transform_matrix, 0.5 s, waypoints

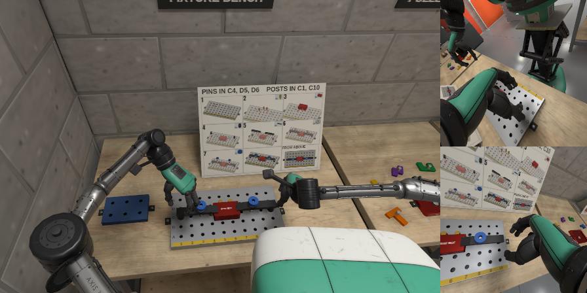R 442 -110 168, 11 18 -98, 86 -51 0, 43, tips 15 18 124, 24 76 125, 6 76 125, -10 40 66, -21 39 59. L 437 209 166, -19 10 -98, 51 86 -1, 43, tips 15 -18 124, 24 -76 125, 6 -76 125, -10 -40 66, -22 -39 60. Base. Camera -23 166 888, 69 -11 -71, -11 -99 4
right matrix: 0.500 0.859 0.105 0.442 0.840 -0.511 0.180 -0.110 0.209 -0.002 -0.978 0.168; gripper: 0.043; thumb: 0.015 0.018 0.124; index: 0.024 0.076 0.125; middle: 0.006 0.076 0.125; ring: -0.010 0.040 0.066; little: -0.021 0.039 0.059
left matrix: -0.842 0.506 -0.188 0.437 0.497 0.863 0.096 0.209 0.211 -0.012 -0.977 0.166; gripper: 0.043; thumb: 0.015 -0.018 0.124; index: 0.024 -0.076 0.125; middle: 0.006 -0.076 0.125; ring: -0.010 -0.040 0.066; little: -0.022 -0.039 0.060
base: 0.000 0.000 0.000

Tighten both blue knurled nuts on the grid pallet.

right matrix: 0.349 0.931 0.110 0.431 0.902 -0.365 0.229 -0.127 0.254 0.020 -0.967 0.179; index: 0.024 0.076 0.126
left matrix: -0.902 0.357 -0.244 0.427 0.345 0.934 0.093 0.225 0.261 -0.001 -0.965 0.177; thumb: 0.016 -0.018 0.124; index: 0.024 -0.075 0.125; little: -0.021 -0.039 0.059
